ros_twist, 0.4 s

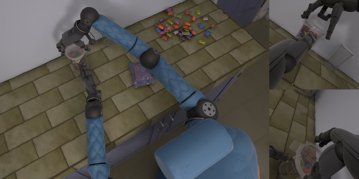R 813 -399 907, 5 -10 -99, 93 38 0, 96, tips 17 -13 122, 29 106 123, 6 107 124, -13 40 67. L 681 -347 838, -28 -92 -26, -96 29 0, 28, tips 58 -103 74, 33 -143 97, 6 -153 101, -22 -144 97. Camera 400 131 1669, 11 -46 -88, -97 -23 0

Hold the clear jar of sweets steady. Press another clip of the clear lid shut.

right_twist: {linear: {x: 0.001, y: -0.001, z: 0.049}, angular: {x: 0.23, y: -0.10, z: -0.57}}
right_gripper: {position: 0.096}
right_thumb: {thumb_x: 0.000, thumb_y: 0.000, thumb_z: 0.000}
right_index: {index_x: 0.000, index_y: 0.000, index_z: 0.000}
right_middle: {middle_x: 0.000, middle_y: 0.000, middle_z: 0.000}
right_ring: {ring_x: 0.000, ring_y: 0.000, ring_z: 0.000}
left_twist: {linear: {x: 0.000, y: 0.000, z: 0.000}, angular: {x: 0.00, y: 0.00, z: 0.00}}
left_gripper: {position: 0.029}
left_thumb: {thumb_x: 0.000, thumb_y: 0.000, thumb_z: 0.000}
left_index: {index_x: 0.000, index_y: 0.000, index_z: 0.000}
left_middle: {middle_x: 0.000, middle_y: 0.000, middle_z: 0.000}
left_ring: {ring_x: 0.000, ring_y: 0.000, ring_z: 0.000}
